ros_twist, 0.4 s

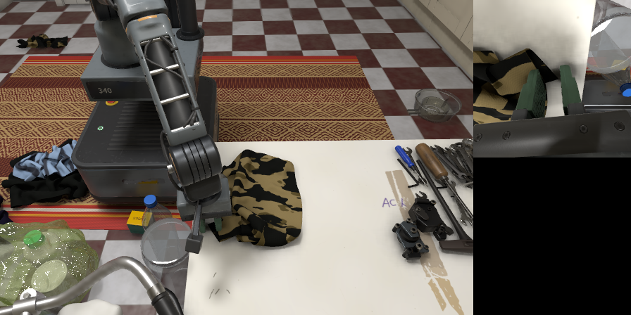R 556 252 418, -1 5 -100, 10 -99 -5, 22. Camera 909 313 983, -69 -1 -73, 0 100 -1

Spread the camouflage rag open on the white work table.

twist: {linear: {x: 0.000, y: 0.001, z: -0.015}, angular: {x: 0.01, y: 0.00, z: 0.00}}
gripper: {position: 0.000}
